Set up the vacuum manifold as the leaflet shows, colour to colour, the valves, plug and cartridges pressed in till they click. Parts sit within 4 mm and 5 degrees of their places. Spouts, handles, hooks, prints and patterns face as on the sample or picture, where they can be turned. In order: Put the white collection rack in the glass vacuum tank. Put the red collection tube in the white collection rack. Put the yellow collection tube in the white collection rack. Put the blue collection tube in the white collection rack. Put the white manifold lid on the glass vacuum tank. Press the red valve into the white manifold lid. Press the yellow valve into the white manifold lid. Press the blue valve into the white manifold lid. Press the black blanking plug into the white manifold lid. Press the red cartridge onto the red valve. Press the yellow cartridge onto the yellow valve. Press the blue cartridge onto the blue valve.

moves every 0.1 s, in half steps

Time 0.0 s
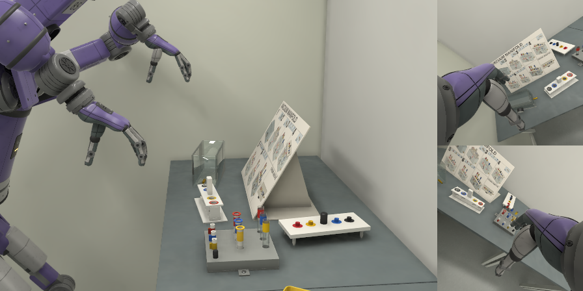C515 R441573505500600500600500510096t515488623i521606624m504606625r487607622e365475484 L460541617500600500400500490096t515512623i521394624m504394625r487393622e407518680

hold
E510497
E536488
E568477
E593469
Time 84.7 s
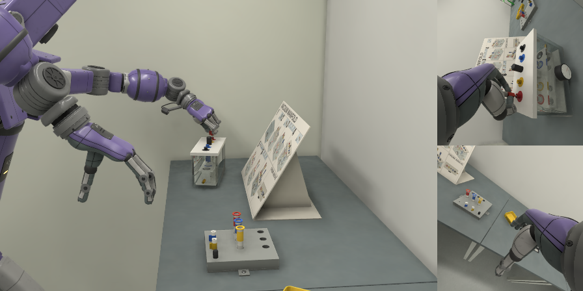C515 R453573449500600500600500506096t515488623i521606624m504606625r487607622e376475431 L496597660554583515453514587002t517467606i518443608m506457569r490459561e395545648

L500518500t500499500
L502520501t500500501i500501500
L503520502t500501500i500499500
L503516502t501502500i500498500
Lt500503501
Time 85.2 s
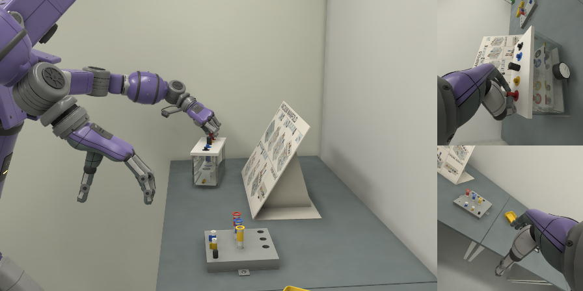C515 R453573449500600500600500506096t515488623i521606624m504606625r487607622e376475431 L496599660554583516453515587003t517467605i519442607m506456568r490459561e395547648

L500512503t500503501i499498500
Lt500502500
Li500498500
L499506502t500499500m500501502
L499500502m500501503
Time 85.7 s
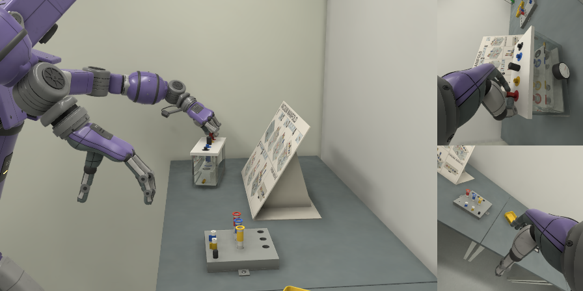C515 R453573449500600500600500506096t515488623i521606624m504606625r487607622e376475431 L496599660554583516452515587007t517470606i518439607m506456568r490459561e395547648

L499494502
L498486499t500499500
L500476497i499499500m500500501r500500501
L500466497t500502500i499496500m500500502r500501502
L501452486m500500502r500501503
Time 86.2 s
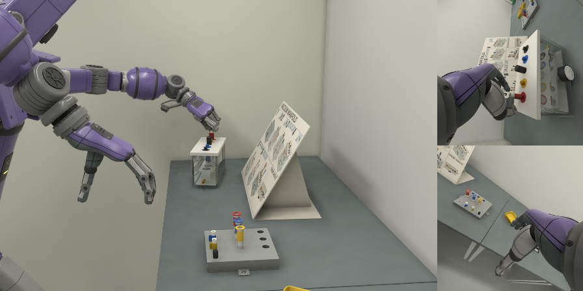C515 R453573449500600500600500506096t515488623i521606624m504606625r487607622e376475431 L495593660554583516452514587008t517470606i518437607m506457571r490459563e394545649

L502446464500498500500m500500502r500501503
L501464434m500499502
L500488408500498500500m500499502
L501506394500496500500r500500501
L502514392e495490504
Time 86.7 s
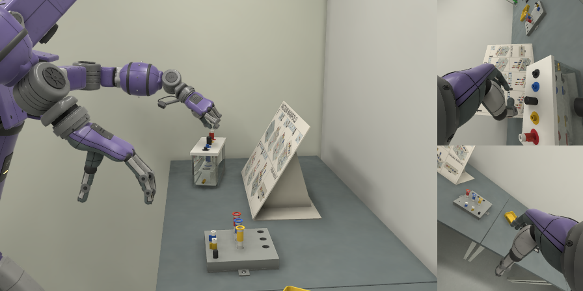C515 R453573449500600500600500506096t515488623i521606624m504606625r487607622e376475431 L496588638553583518450514585011t517471606i517435608m506456574r490460566e388542650

L502518390498498499500
L502516390498496499500
L501518391
L503518388499498502500
L502518390499496502500
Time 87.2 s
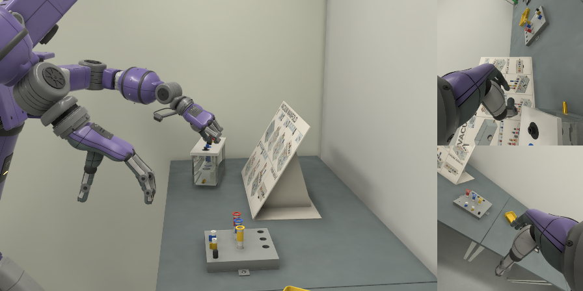C515 R453573449500600500600500506096t515488623i521606624m504606625r487607622e376475432 L496593608552583519448514584011t517471606i517435608m506456574r490460566e392541649

L502518390
L502518392500496500500
L503518391
L502516390498496499500e563526469
L502516392498496499500e566528461
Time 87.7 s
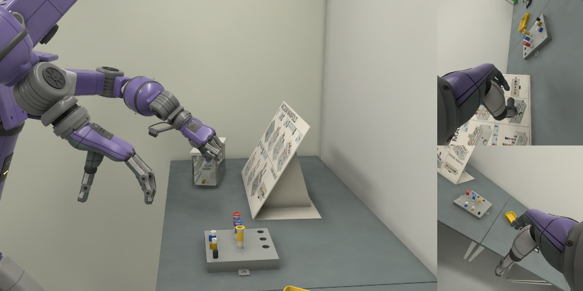C515 R453573449500600500600500506096t515488623i521606624m504606625r487607622e376475432 L497598578552583521445514582011t517471606i517435608m506456574r490460566e408547643

L502516392500496500500e568534455
L502518392500496500500e570536445
L500518388e572536436
L502516390501496498500e569534429
L502518392e564534423
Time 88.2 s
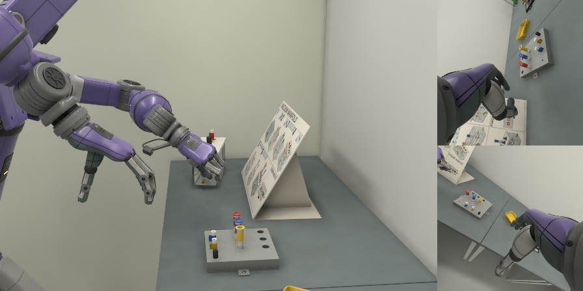C515 R453573449500600500600500506096t515488623i521606624m504606625r487607622e376475432 L497602548551583523442514580011t517471606i517435608m506456574r490460566e427556627

L503518391500496500500e560532415
L502520392e552532409
L501520394500498500500e544530406
L501526391500498500500e539530400
L501534394500496500500e529530397
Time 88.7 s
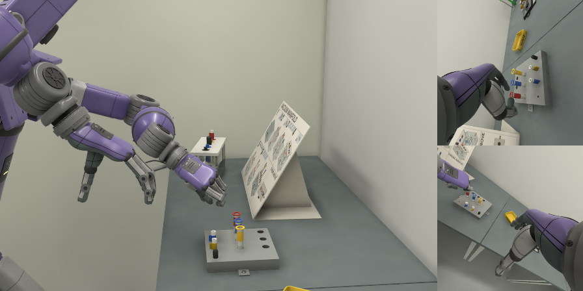C515 R453573449500600500600500506096t515488623i521606624m504606625r487607622e376475432 L498609518550583525439513578011t517471606i517435608m506456574r490460566e441565601

L502542400e516532400
L500552406498498499500e507536406
L499560434e497536430
L500560463e490532456
L501546486e491522478
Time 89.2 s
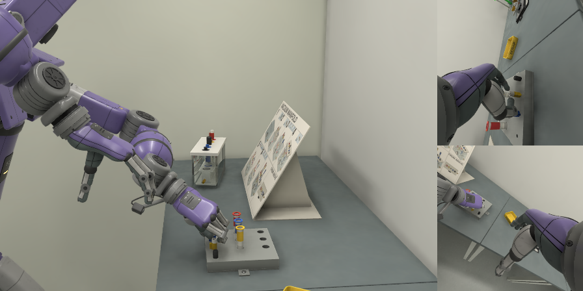C515 R453573449500600500600500506096t515488623i521606624m504606625r487607622e376475431 L498623500550583525438514577011t517471606i517435608m506456574r490460566e442573580

L500530497500500500500
L500514503
hold
L500502500
hold
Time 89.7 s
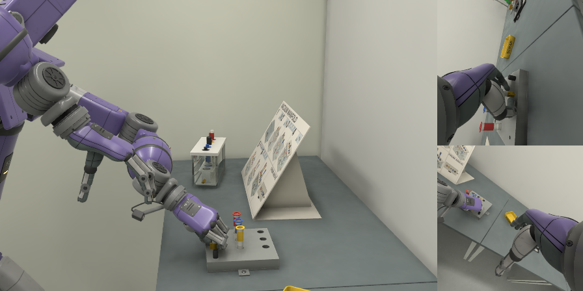C515 R453573449500600500600500506096t515488623i521606624m504606625r487607622e376475431 L498626500550583525438514577011t517471606i517435608m506456574r490460566e441575579

Lt500497500i500503500
Lt500495500i500505500
hold
Li501505500
Li500505500
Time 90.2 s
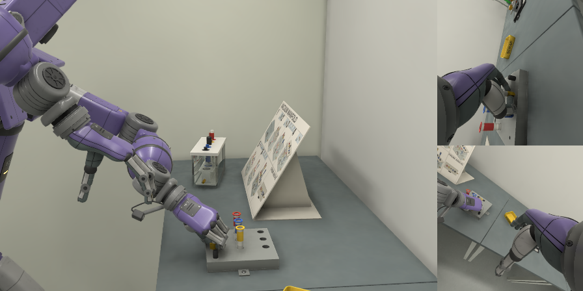C515 R453573449500600500600500506096t515488623i521606624m504606625r487607622e376475431 L498626500550583525438514577003t517466606i518440608m506456574r490460566e441575579

Lt500499500i500505500
Lt500501500i500501500
Lt501500499i501501498m500500499r500500499
L502500501m500500498r500500497
L502488501t500498499i500503499m500500497
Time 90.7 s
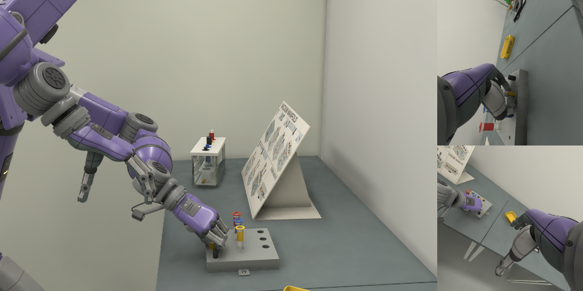C515 R453573449500600500600500506096t515488623i521606624m504606625r487607622e376475431 L498626500550583525438514577003t518467606i519442607m507456572r490460564e441575579

L500470503t500498500r500500497
L500446517i500502500m500500498r500499498
L499430539500502500500
L499436566500504500500e506462574
L498450588500504500500e495462591
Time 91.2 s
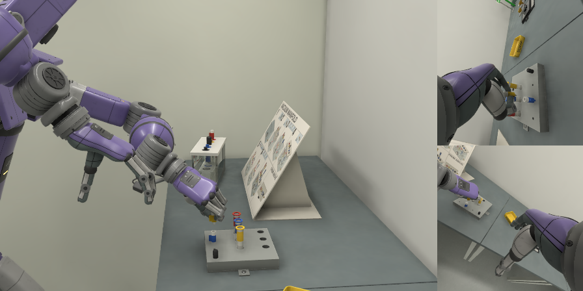C515 R453573449500600500600500506096t515488623i521606624m504606625r487607622e376475432 L498611511551583524439514578002t517467606i519443608m507456570r490459562e443568589

L498464600500504500500e482468599
L499474603500504500500e471472600
L497478605500504500500e462472599
L497478605500504500500e454470593
L497480605502504501500e448468588
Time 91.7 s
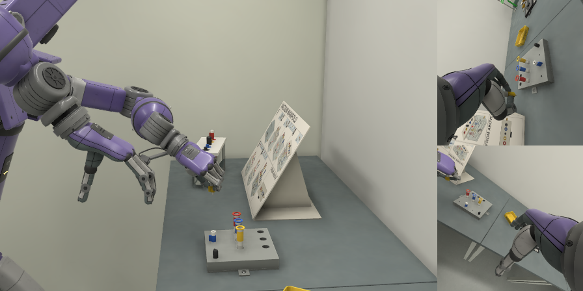C515 R453573449500600500600500506096t515488623i521606624m504606625r487607622e376475432 L497603539552583522443514581002t517467606i519443608m507456570r490459562e434560616

L498480608502504501500e443466585
L498482608500504500500e438464578
L498482608500504500500
L499478606500504500500
L497480605499504502500
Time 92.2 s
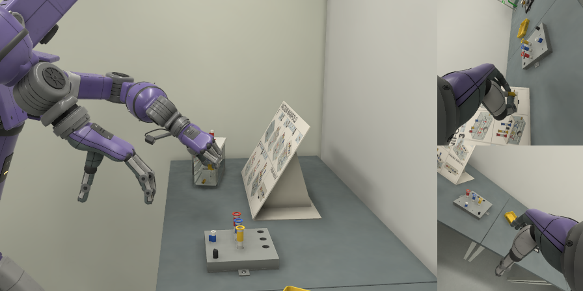C515 R453573449500600500600500506096t515488623i521606624m504606625r487607622e376475432 L496598568553583520446514583002t517467606i519443608m507456570r490459562e417551637

L498480608500504500500
L498480608502504501500
L497480605502504501500
L499480609500504500500
L498480608500504500500
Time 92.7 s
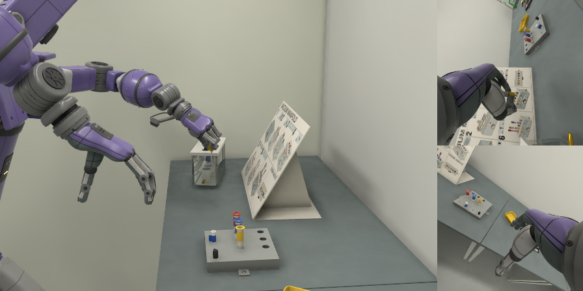C515 R453573449500600500600500506096t515488623i521606624m504606625r487607622e376475432 L496592598553583518449514585002t517467606i519443608m507456570r490459562e398542647

L498480608500504500500
L497480605500506500500
L499482603502506501500
L498484608502506501500
L498488608
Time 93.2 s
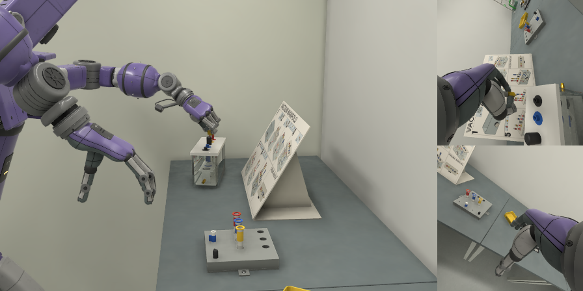C515 R453573449500600500600500506096t515488623i521606624m504606625r487607622e376475432 L495587627554583516453514587002t517467606i519443608m507456570r490459562e388541650

L496494606500504500500e496496502
L496504604500506500500e506494499
L499520593e515504496
L500538574502504501500
L501540543
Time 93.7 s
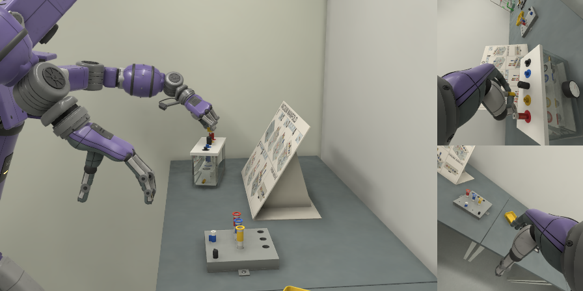C515 R453573449500600500600500506096t515488623i521606624m504606625r487607622e376475431 L494592651554583513457514589002t517467606i519443608m507456570r490459562e390542650

L501532516
L499518504
hold
hold
L498506499500494500500
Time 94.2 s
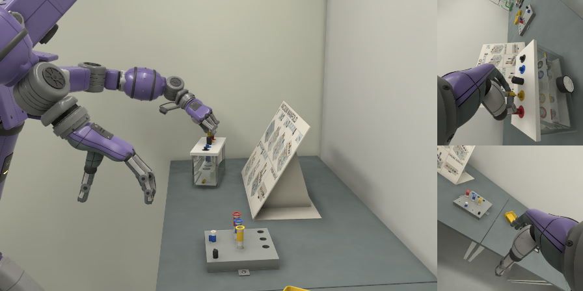C515 R453573449500600500600500506096t515488623i521606624m504606625r487607622e376475431 L494596652554583514457514589002t517467606i519443608m507456570r490459562e391543649

L498510499500492500500
L498512499500494500500
L500512500
L502514501
L502516501i500501500
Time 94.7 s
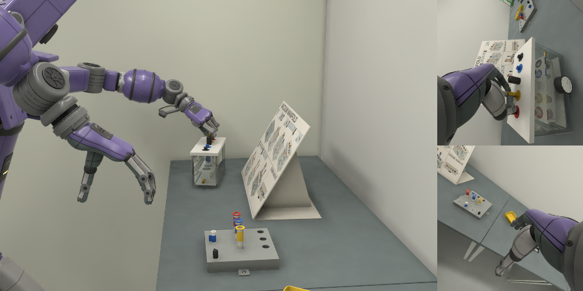C515 R453573449500600500600500506096t515488623i521606624m504606625r487607622e376475431 L494598652554583516453514587002t517466606i519443607m507456570r490459562e391544650

L502518501t501500500
L503518502t500501500i500499500
Lt500502501
L500514503t500503501i500498500
hold
Lt500502500
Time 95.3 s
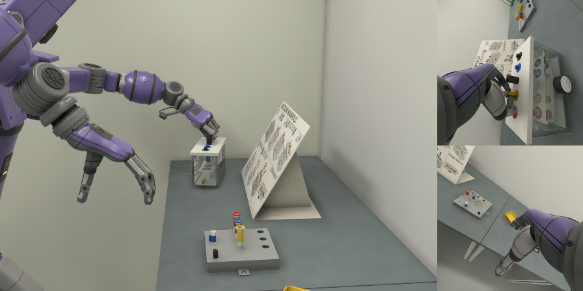C515 R453573449500600500600500506096t515488623i521606624m504606625r487607622e376475431 L494599652554583515453514587006t517469606i519440608m507456568r490459562e391544649

Lt500502500i499498500
L499506502t500501500m500501502
L499500502i500498500
L499494502t500499500m500501502
L499488502m500501502
L500478500i499499500r500500501
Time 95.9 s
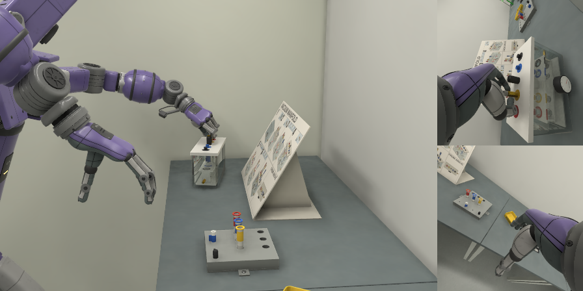C515 R453573449500600500600500506096t515488623i521606624m504606625r487607622e376475431 L494598652554583516453514587007t517470606i518438608m507457570r490459562e391544650

L501468496t500502500i499497500m500500502r500501503
L500454483m500500502r500501503
L501446468500498500500m500500502r500501503
L501462441m500500502r500500502
L501488414500496500500
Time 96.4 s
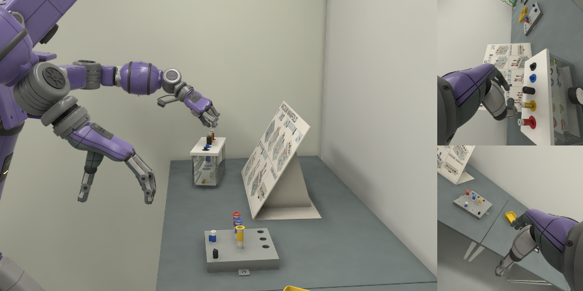C515 R453573449500600500600500506096t515488623i521606624m504606625r487607622e376475431 L494587645553583516452514587011t517471606i517435608m507457573r490460565e387541650

L503508401498496499500
L504514394498496499500
L503520391500496500500e513492499
L504518394500496500500
L503518395498496499500
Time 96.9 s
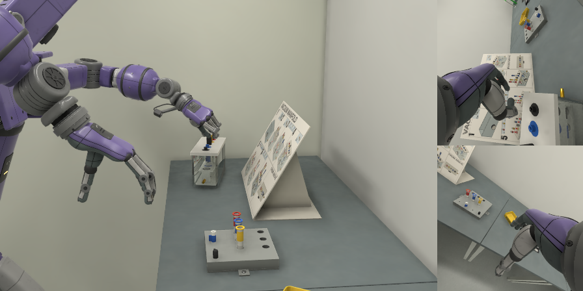C515 R453573449500600500600500506096t515488623i521606624m504606625r487607622e376475432 L495591617553583519449514585011t517471606i517435608m507457574r490460566e390540650

L501520391499496502500
L502520392499496502500
L503520395500496500500
L503520395498496499500
L503518395498494499500
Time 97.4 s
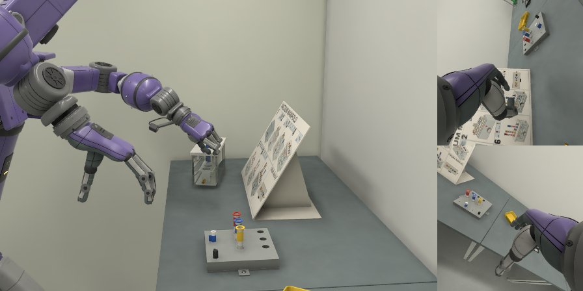C515 R453573449500600500600500506096t515488623i521606624m504606625r487607622e376475432 L496596587552583520446514583011t517471606i517435608m507457574r490460566e403544645

L503518395500494500500
L504518394500496500500e570532455
L503518395500496500500e571530448
L503520395500496500500e571532441
L503520395500496500500e568536431
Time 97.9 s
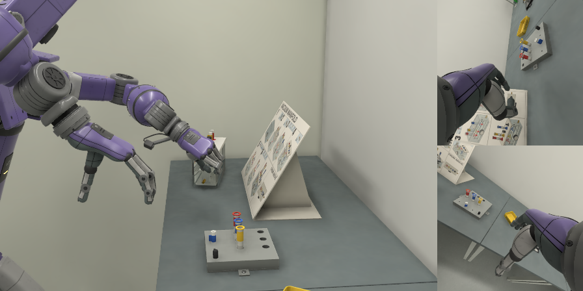C515 R453573449500600500600500506096t515488623i521606624m504606625r487607622e376475432 L496601561551583523442514581011t517471606i517435608m507457574r490460566e422553632

L504520394500496500500e565538421
L503520395498496499500e559534417
L501524397501496498500e554532413
L501530397501496498500e546534407
L501536397500496500500e537536406
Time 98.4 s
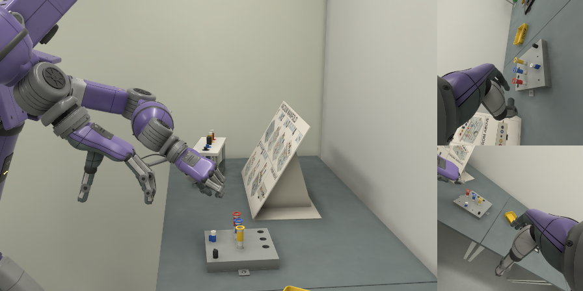C515 R453573449500600500600500506096t515488623i521606624m504606625r487607622e376475431 L497608530550583525439514578011t517471606i517435608m507457574r490460566e438562609

L502544402498496499500e527540406
L502554412e515542412
L501558441500498500500e502536437
L499556467
L499544487
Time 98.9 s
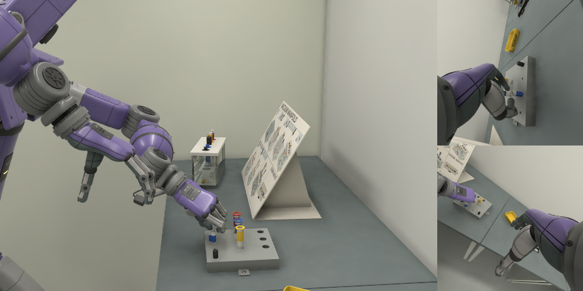C515 R453573449500600500600500506096t515488623i521606624m504606625r487607622e376475431 L498622510549583527436514576011t517471606i517435608m507457574r490460566e441572589

L500530497
L500514503
hold
L500502500
hold
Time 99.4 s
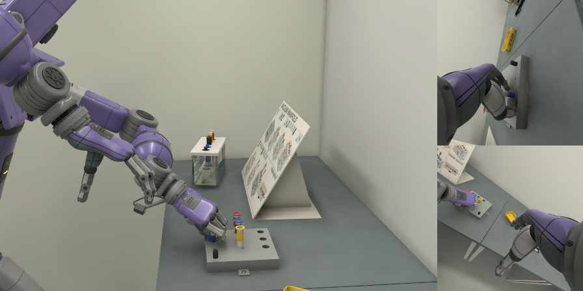C515 R453573449500600500600500506096t515488623i521606624m504606625r487607622e376475431 L497626510550583526437514576011t517471606i517435608m507457573r490460566e440574588

Lm499499501
Lt500498500i500502500
Lt500495500i500505500
Lm500500501
Li501505500
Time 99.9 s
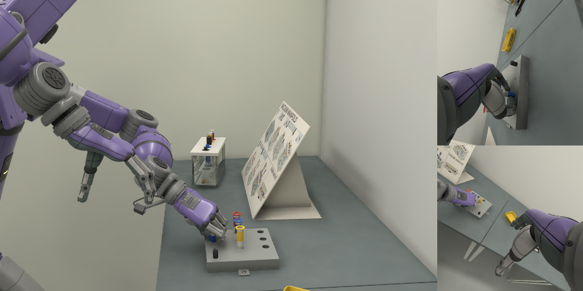C515 R453573449500600500600500506096t515488623i521606624m504606625r487607622e376475431 L497626510550583526437514576006t517468606i518438608m506456573r490460566e440574588

Li501505500
Lt501503500i501505500
Lt500503500i500505500
Lt500500499i500501499
Lt500497499i500502498m500500499r500500499
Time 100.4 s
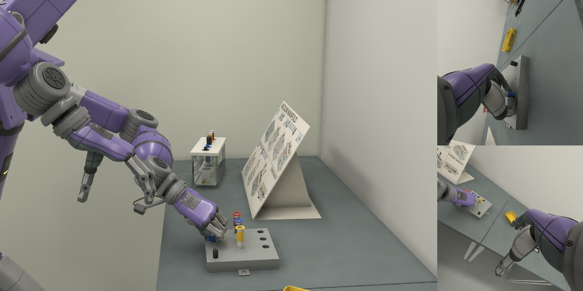C515 R453573449500600500600500506096t515488623i521606624m504606625r487607622e376475431 L497626510550583526437514576005t517470607i518443609m506457573r490460566e440574588

L500490503m500500498r500500497
L499476504m500500497
L499458524r500500497
L498448553500502500500m500500498r500499498e501464560
L498448580500504500500e493458584
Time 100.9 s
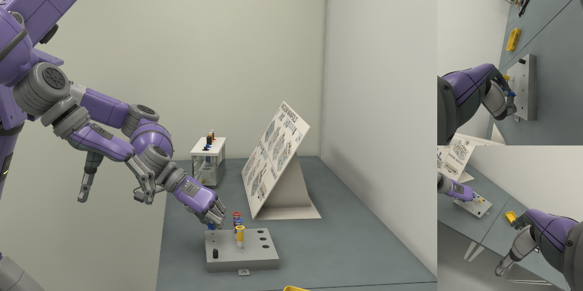C515 R453573449500600500600500506096t515488623i521606624m504606625r487607622e376475431 L497618515550583526437514576002t518467606i518443608m506457570r490459562e441570595

L495454598500506500500e478460598
L494462602500506500500e467462600
L496466604500506500500e458460598
L495472608502506501500e448460594
L495474611500504500500e439460589
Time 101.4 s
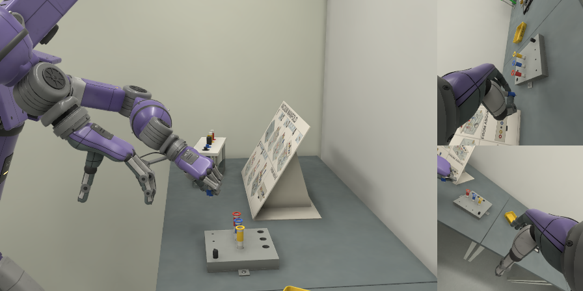C515 R453573449500600500600500506096t515488623i521606624m504606625r487607622e376475432 L496607543552583523442514580002t518467606i518443608m506457570r490459562e431559622

L496476606500504500500
L496476606502506501500
L496474606500506500500
L495476608499506502500
L495476605
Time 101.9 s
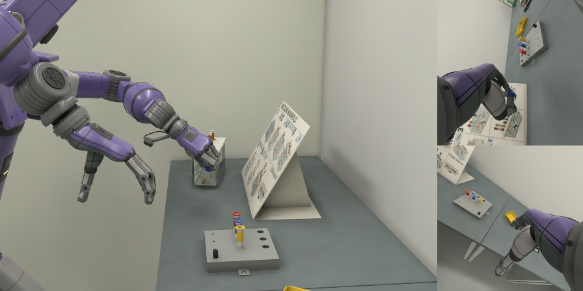C515 R453573449500600500600500506096t515488623i521606624m504606625r487607622e376475431 L494601573553583520446514583002t518467606i518443608m506457570r490459562e411548641

L497474609500504500500e428456541
L497476609500506500500
L497474609502506501500
L495476608502506501500
L495480608500506500500
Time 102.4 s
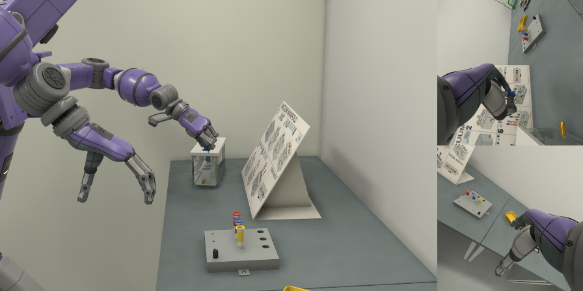C515 R453573449500600500600500506096t515488623i521606624m504606625r487607622e376475431 L493594600553583518450514585002t518467606i518443608m506457570r490459562e393539649

L495484608500506500500
L495488605502506501500
L495496601500506500500
L497508592500506500500
L497520565
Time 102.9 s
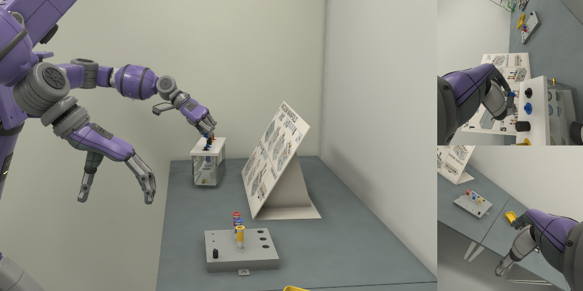C515 R453573449500600500600500506096t515488623i521606624m504606625r487607622e376475431 L492592631554583514455514588002t518467606i518443608m506457570r490459562e385540651

L497528530
L498520509
hold
hold
L502504501500492500500
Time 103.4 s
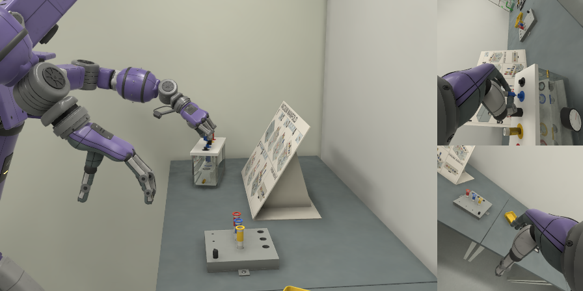C515 R453573449500600500600500506096t515488623i521606624m504606625r487607622e376475431 L491595635554583514455514588002t518467606i518443608m506457570r490459562e385541651

L503508500500486500500
L501510498500490500500
L500512500
L500516500
L500518500i500501500
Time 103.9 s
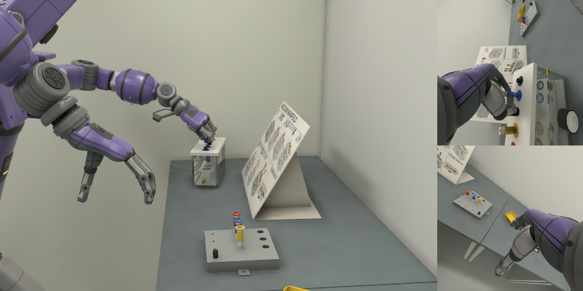C515 R453573449500600500600500506096t515488623i521606624m504606625r487607622e376475431 L492598635553583518449514585002t517467606i519443607m506456569r490459562e385541651

L502520501
L500520503t501501500i500499500
L500514503t501502501i500499500
Lt501503501i500498500
hold
